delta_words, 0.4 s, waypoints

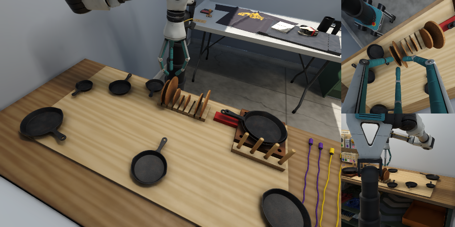R 29 414 626, 0 100 0, 10 0 -100, 31, tips 0 -22 200, 19 11 199, -19 11 200. Base. Camera 596, 4 73 68, 100 -6 0

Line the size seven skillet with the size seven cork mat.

R right 2 down 32 near 8 ccw 1 close 20t500511498i488493497m513493497 B500501500
